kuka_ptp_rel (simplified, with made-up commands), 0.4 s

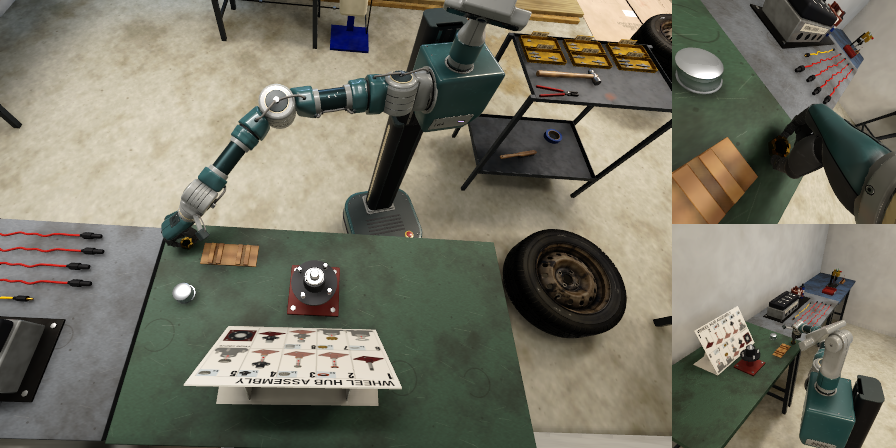R joints 98 96 -124 48 -101 41 -130, 253 -857 16, 0 0 -100, 13 -99 0, 17, tips 15 24 125, 15 68 125, 7 44 64, -10 40 58, -21 40 52. Torso joints 672. Base. Camera 739 -552 964, -43 16 -89, 22 97 7

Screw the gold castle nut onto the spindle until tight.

PTP_REL {A1 1.54, A2 4.15, A3 9.72, A4 6.62, A5 -8.83, A6 7.20, A7 -0.70}
GRIP(2.2)
SET_ring({ring_x 0.4, ring_y 0.7, ring_z -0.9})
